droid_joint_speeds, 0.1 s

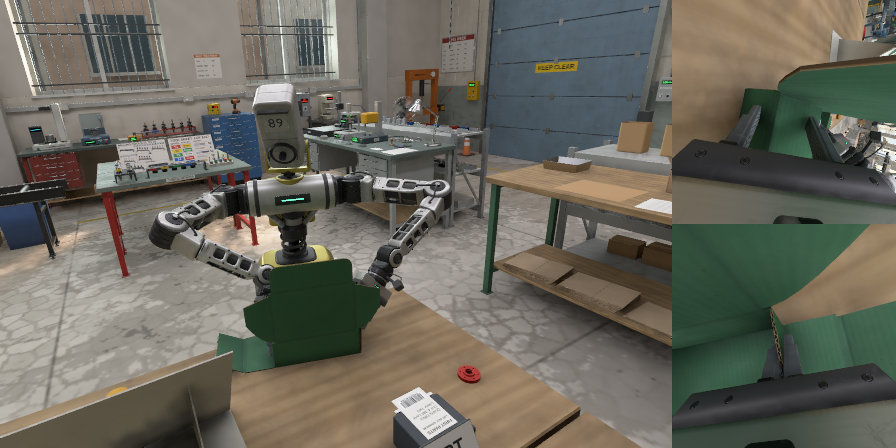R joints 94 29 -127 115 -142 62 -73, 463 -112 850, 56 1 -83, 2 -100 0, 2. L joints 91 58 -118 116 -110 16 -103, 458 119 911, 42 -64 -64, 1 -70 71, 63. Torso joints 420. Base. Camera 1390 -75 1541, -93 16 -34, 18 98 -5

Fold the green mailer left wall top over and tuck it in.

[0.00, 0.01, 0.00, 0.00, 0.00, -0.01, 0.00, 1.00, 0.00, -0.29, 0.20, 0.08, -0.51, 0.84, 0.52, 0.43, -0.001, 0.000, 0.000, 0.00]
